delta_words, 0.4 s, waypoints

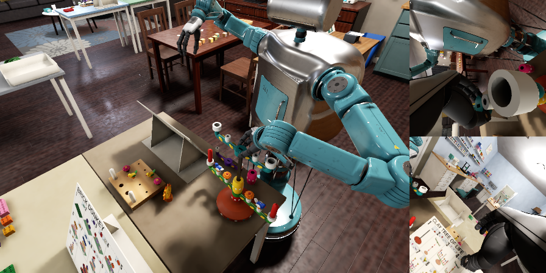R -78 373 957, -15 96 -22, -57 -26 -78, 62, tips 15 8 124, 21 85 125, 4 85 125. L 109 549 536, -53 83 16, -29 0 -96, 34, tips 16 -22 124, 21 -71 125, 4 -71 125. Base. Camera 1628, -2 67 74, 100 3 0

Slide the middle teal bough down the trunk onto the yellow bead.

R right 0 open 1t500500500i500500500m500500500 L right 3 down 7 near 1 cw 2 close 15t501469490i499521494m501512496 B500500500
